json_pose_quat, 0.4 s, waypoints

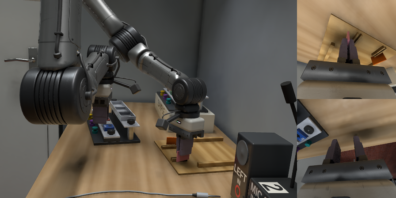R 146 -60 125, 0 0 -100, -33 -95 0, 34. L 366 -176 50, 0 0 -100, -21 98 0, 2. Camera -14 -864 362, 35 91 -21, 94 -34 6
{"right": {"position": [0.146, -0.060, 0.125], "rotation": [0.002, 0.986, -0.166, -0.001], "gripper": 0.034}, "left": {"position": [0.366, -0.176, 0.050], "rotation": [0.000, -0.105, 0.994, -0.001], "gripper": 0.002}}

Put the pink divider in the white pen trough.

{"right": {"position": [0.146, -0.059, 0.125]}, "left": {"position": [0.355, -0.117, 0.112], "rotation": [0.000, -0.085, 0.996, -0.002], "gripper": 0.000}}
